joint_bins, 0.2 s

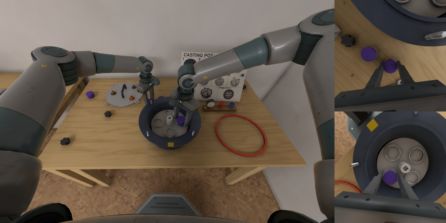R joints 106 21 -117 114 -85 65 -46, 516 -61 94, 0 0 -100, 71 70 0, 58. L joints 93 20 -113 73 -81 70 -69, 711 132 28, 0 0 -100, -86 50 0, 47. Torso joints 643. Base. Camera 134 2 604, 65 2 -76, 2 -100 0

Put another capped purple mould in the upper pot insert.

140 132 137 129 143 137 122 116 138 131 131 137 132 136 132 74 128 128 128 128
